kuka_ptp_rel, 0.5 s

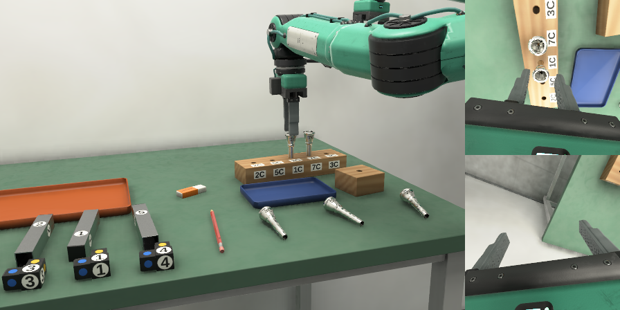R joints 99 16 -84 74 -84 98 -116, 667 -28 267, 2 3 -100, 8 100 4, 110. L joints 77 41 -71 77 78 -98 78, 696 311 111, -1 -1 -100, -70 72 1, 39. Torso joints 587. Camera 140 1192 319, 62 -75 -25, -78 -63 -3

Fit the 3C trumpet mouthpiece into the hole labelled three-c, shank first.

R: PTP_REL {A1 0.04, A2 0.01, A3 0.02, A4 -0.05, A5 0.03, A6 0.04, A7 -0.05}
L: PTP_REL {A1 2.35, A2 3.62, A3 0.42, A4 -0.66, A5 9.65, A6 -8.13, A7 -18.03}
L: GRIP(44.0)
